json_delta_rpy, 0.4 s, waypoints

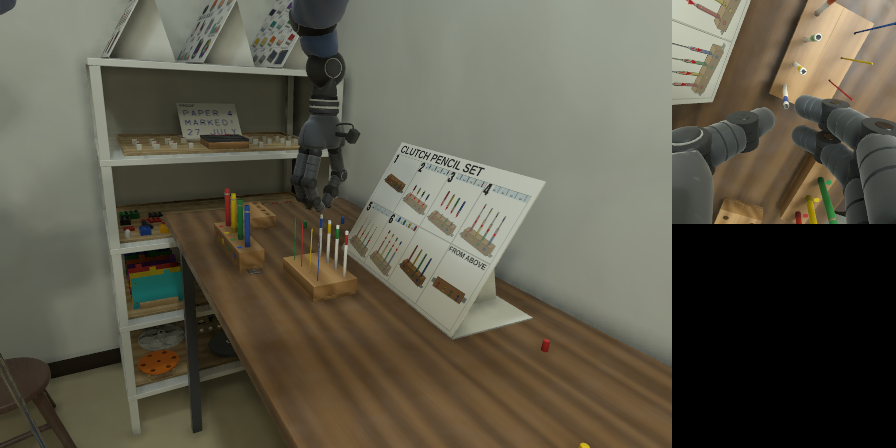R 737 -138 160, -1 -2 -100, -99 -17 1, 16, tips 0 -20 176, 15 19 178, -15 19 178. Base. Camera 178 -846 412, 62 72 -32, 77 -64 5

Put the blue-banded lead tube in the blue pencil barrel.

{"arm": {"position": {"x": -3.5, "y": 1.8, "z": -33.8}, "rotation": {"roll": 0.0, "pitch": 0.0, "yaw": -0.5}, "thumb": {"thumb_x": 0.0, "thumb_y": -0.5, "thumb_z": 0.0}, "index": {"index_x": 0.0, "index_y": 0.1, "index_z": -0.1}, "middle": {"middle_x": 0.0, "middle_y": 0.1, "middle_z": -0.1}}, "base": {"forward": -0.2, "left": 0.2, "turn_left": 0.0}}
